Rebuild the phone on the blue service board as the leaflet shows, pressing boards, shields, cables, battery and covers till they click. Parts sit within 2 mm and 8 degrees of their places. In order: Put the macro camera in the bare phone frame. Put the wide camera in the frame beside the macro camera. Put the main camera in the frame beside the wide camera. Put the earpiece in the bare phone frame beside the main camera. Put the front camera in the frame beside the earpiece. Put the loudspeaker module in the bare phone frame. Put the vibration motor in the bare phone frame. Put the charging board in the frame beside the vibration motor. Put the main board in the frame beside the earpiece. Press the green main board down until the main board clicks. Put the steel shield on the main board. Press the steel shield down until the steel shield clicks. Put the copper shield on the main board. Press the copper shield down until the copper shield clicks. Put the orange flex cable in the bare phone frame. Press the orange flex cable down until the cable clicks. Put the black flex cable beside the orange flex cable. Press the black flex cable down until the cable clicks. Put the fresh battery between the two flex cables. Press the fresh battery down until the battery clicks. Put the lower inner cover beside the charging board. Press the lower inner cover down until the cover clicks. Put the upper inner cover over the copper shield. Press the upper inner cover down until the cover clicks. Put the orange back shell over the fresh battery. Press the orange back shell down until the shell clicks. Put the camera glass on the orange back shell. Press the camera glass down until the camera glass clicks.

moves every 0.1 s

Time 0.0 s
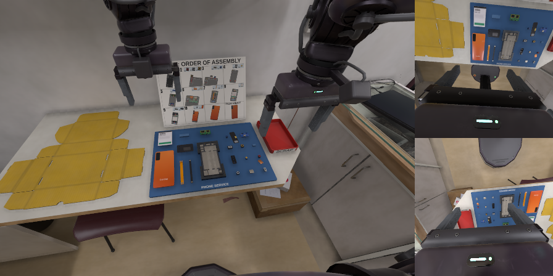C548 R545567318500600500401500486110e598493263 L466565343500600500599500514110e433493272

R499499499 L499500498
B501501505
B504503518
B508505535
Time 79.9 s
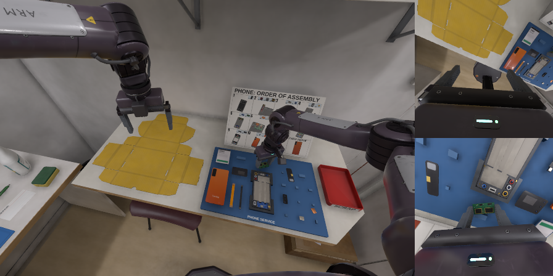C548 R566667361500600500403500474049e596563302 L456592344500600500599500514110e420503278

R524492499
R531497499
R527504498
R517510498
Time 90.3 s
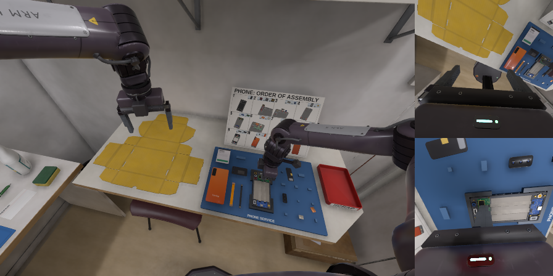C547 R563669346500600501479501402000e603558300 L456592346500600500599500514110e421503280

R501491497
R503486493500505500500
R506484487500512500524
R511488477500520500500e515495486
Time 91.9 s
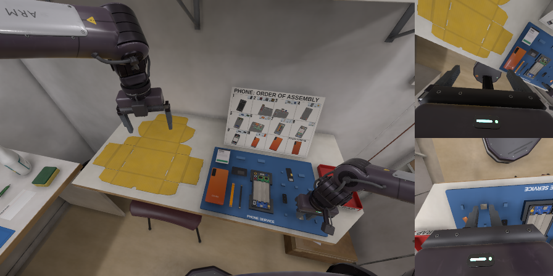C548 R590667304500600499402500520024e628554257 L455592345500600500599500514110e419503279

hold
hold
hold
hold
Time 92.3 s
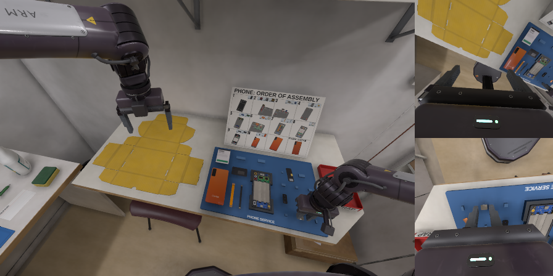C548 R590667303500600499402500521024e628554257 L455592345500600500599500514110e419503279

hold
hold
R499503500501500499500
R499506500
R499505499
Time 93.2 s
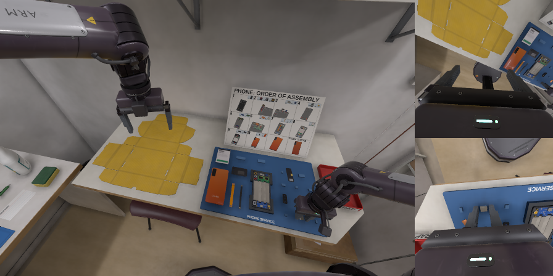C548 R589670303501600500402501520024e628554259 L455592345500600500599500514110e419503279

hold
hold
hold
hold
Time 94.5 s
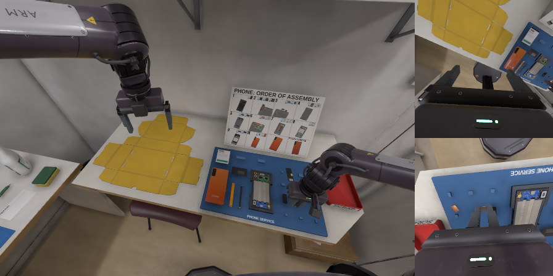C548 R583663316500600500402500521015e625555266 L455592345500600500599500514110e419503279

R475498542e480503546
R475499542e476503545
R475499542e474504541
R476502537e473505537
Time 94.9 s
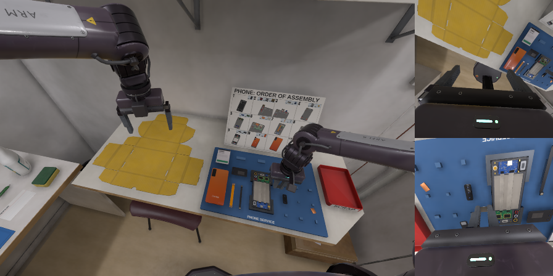C548 R572664334500600500402500521015e616557284 L455592344500600500599500514110e419503278

R479504534e474505531
R484508526e477508524
R490511515e483507516
R495507506e490504509
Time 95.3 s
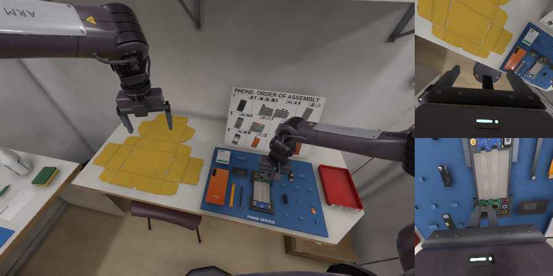C548 R566667344501600500402501521015e607559295 L456592344500600500599500514110e420503278

hold
hold
hold
R499500499
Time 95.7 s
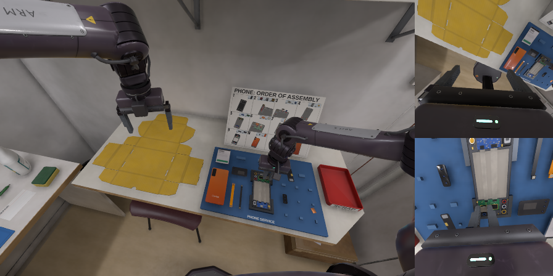C548 R566667345500600500402500521015e606559295 L456592344500600500599500514110e419503278

hold
hold
hold
hold
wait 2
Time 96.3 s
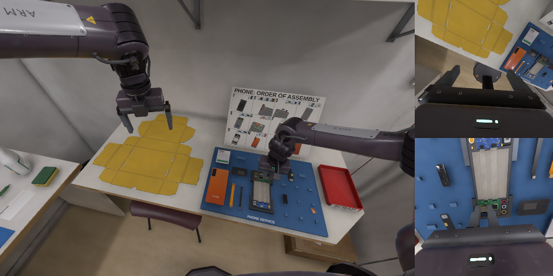C548 R566668345501600500402500521015e606560295 L456592344500600500599500514110e420503278

hold
R500499498
R500500498500499501500
R500501498
R500501498500500500505
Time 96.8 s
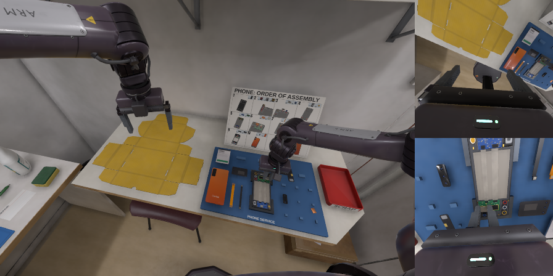C548 R566668344500600500402500520015e606560295 L456592344500600500599500514110e420503278

R499500499
R499500499
hold
R499498499
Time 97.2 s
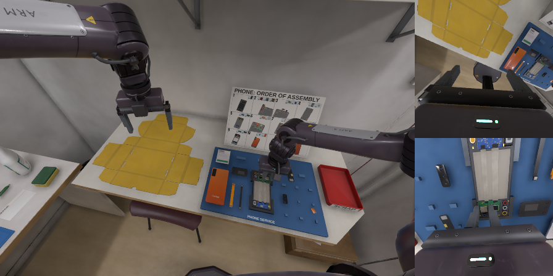C548 R566669344500600500402500521020e606560295 L456592344500600500599500514110e420503278

R499496499501500500500
R499495499
R499496499
hold
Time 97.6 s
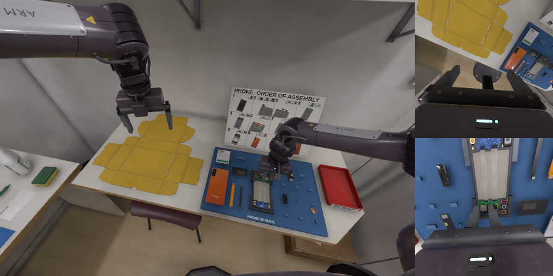C548 R566667345500600501402500521020e606559295 L456592344500600500599500514110e420503278

hold
R500499498500500500480
hold
hold
hold
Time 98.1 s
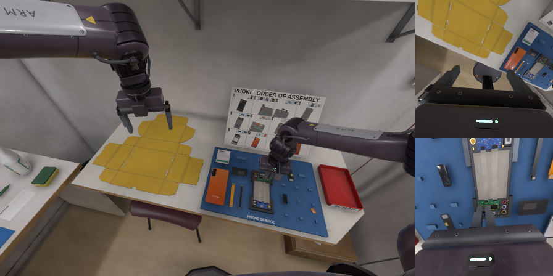C548 R566667344500600500402499521000e607559295 L456592344500600500599500514110e420503278

R499499499
hold
hold
R499500499
R499502499
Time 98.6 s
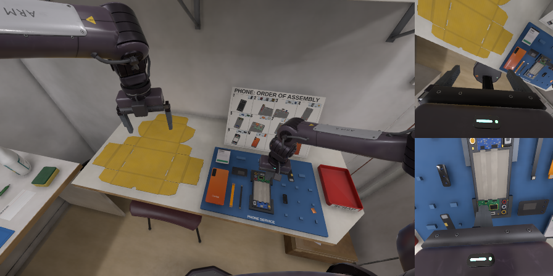C548 R566668344500600500402500521000e607560295 L456592344500600500599500514110e420503278

R500505499
R500507499
R500511499
R500515499
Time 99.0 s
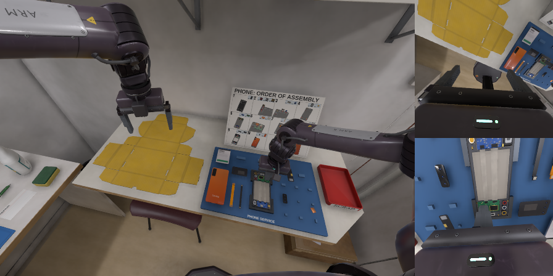C548 R566669346500600501402499521000e606561296 L456592345500600500599500514110e420503280

R500515499
hold
hold
hold
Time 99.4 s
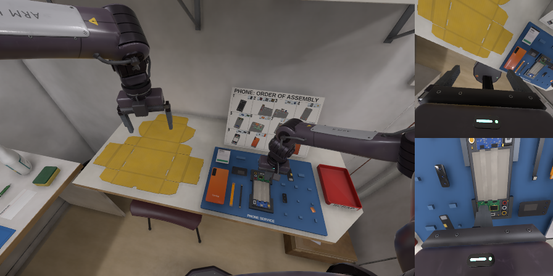C547 R566669346500600501402500521000e606561297 L456592346500600500599500514110e421503281

R501503499
R502491498
R506486494500498500500
R511486487501496500522
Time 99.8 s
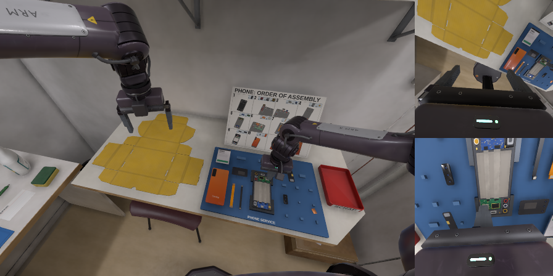C548 R568665343500600500402500519000e608559292 L456592344500600499599500514110e420503277

R521490477501494500500
R530494469500492500500e521491476
R536497466500490500500
R539499465500489500500
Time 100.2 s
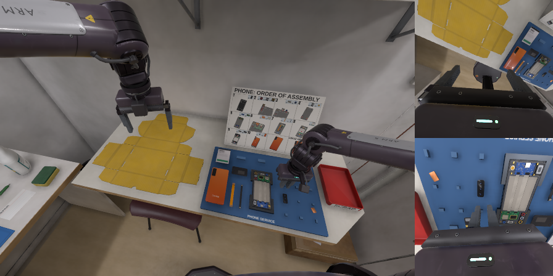C548 R582663331500600501400500505021e618555281 L456591344500600500599500514110e420503278

R540500464500489500500
R539500464500489500500
R537502465500489499500
R533505469500490499500
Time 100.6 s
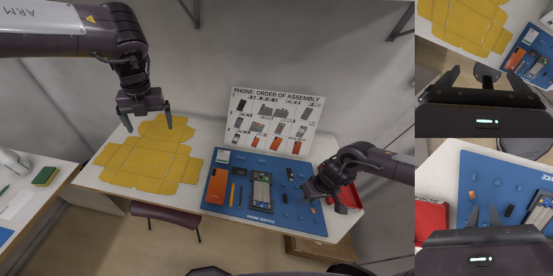C548 R599664316500600501401500489022e627554261 L455592345500600500599500514110e419503278

R524509477500493500500
R515512485500496500500
R507508493
hold
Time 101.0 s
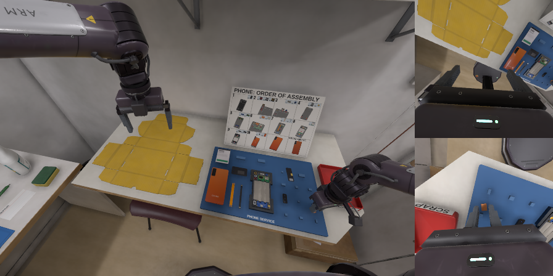C548 R605668311500600501401500483022e628553255 L455592345500600500599500514110e419503278

hold
hold
hold
hold
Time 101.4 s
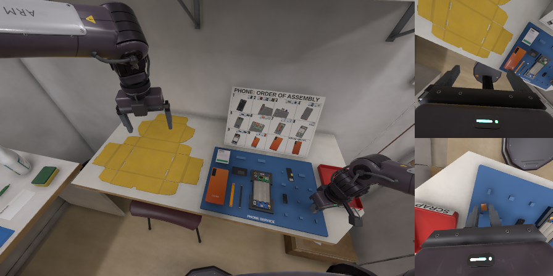C548 R605668311500600501401500483022e629553255 L455592345500600500599500514110e419503278

hold
hold
hold
R499504499
R499508499499500500500
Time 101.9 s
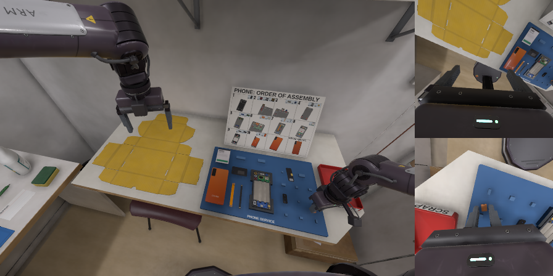C548 R605669311500600501401500483022e628553256 L455592345500600500599500514110e419503278

R499507499
R500504500
hold
hold
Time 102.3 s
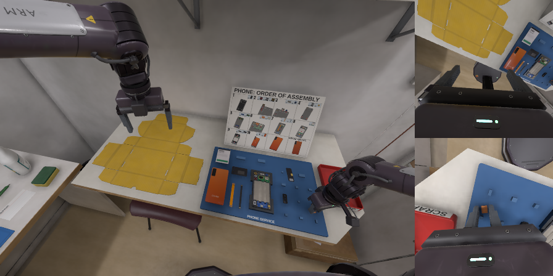C548 R605671311500600500401500483022e628554258 L455592345500600500599500514110e419503278

R498499499500500500489
hold
R499499499
hold
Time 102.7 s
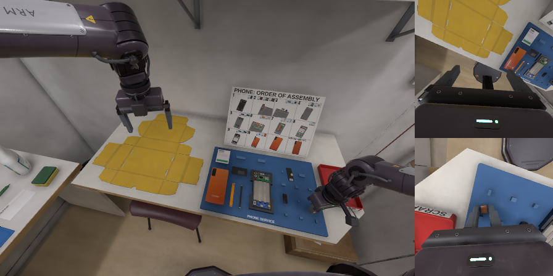C548 R605671311500600500401500483017e628554258 L455592345500600500599500514110e419503278

hold
hold
R499498499
R499493499
R500488499
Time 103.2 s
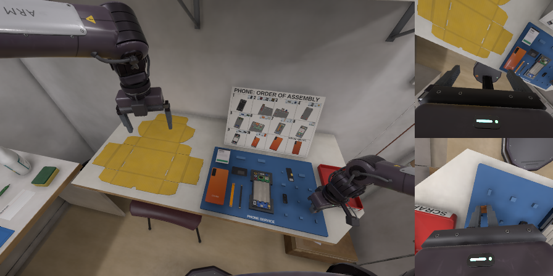C548 R605670311500600500401500483013e628554257 L455592345500600500599500514110e419503278

R500491499
hold
R499499499
R499499499
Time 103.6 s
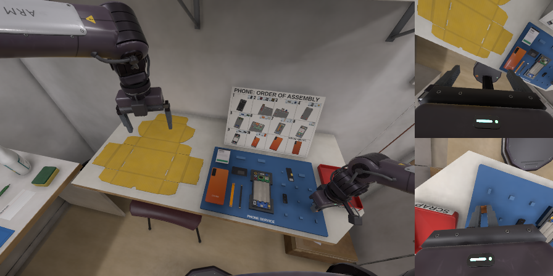C548 R605668311500600500401500483013e628553256 L455592345500600500599500514110e419503278

R498498500501499500500
R493492504501495500500
R485486509500489499500
R473486519500481499500
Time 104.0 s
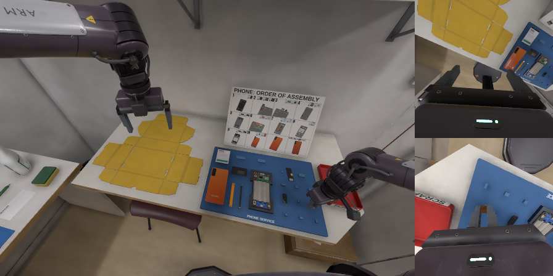C548 R600664314500600500404500471013e628553257 L455592345500600500599500514110e419503279

R464490528500473500500e489501539
R457495533500468500500e483500549
R454499535500466500500
R452499536500464500500
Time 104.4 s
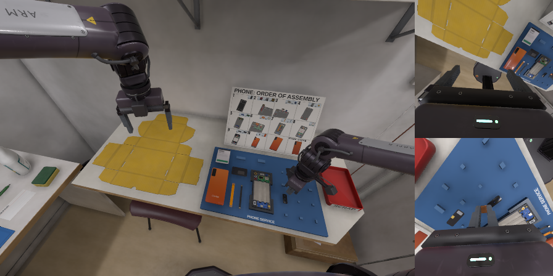C548 R582663329500600500430500429013e621554276 L455592345500600500599500514110e419503278

R453499534500465500500
R456501532500467500500
R460504528500470500500
R470508521501478500500
